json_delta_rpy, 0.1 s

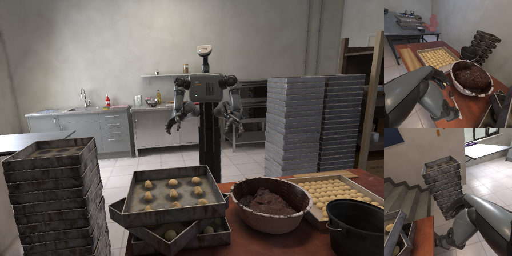R 606 -146 346, 72 9 -68, -8 -97 -21, 58, tips 17 10 124, 27 84 125, 6 84 125, -16 84 121. L 641 263 345, 70 -20 -69, -8 -98 20, 58, tips 17 -9 124, 27 -84 125, 6 -84 125, -16 -85 121. Base. Camera 2079 335 722, -95 -22 -23, -22 97 -4

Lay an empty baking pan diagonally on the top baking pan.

{"right": {"position": {"x": -0.2, "y": 0.0, "z": -0.4}, "grip": 0.61}, "left": {"position": {"x": 0.3, "y": -1.0, "z": 0.5}}, "base": {"forward": 20.7, "left": -0.3, "turn_left": -1.9}}
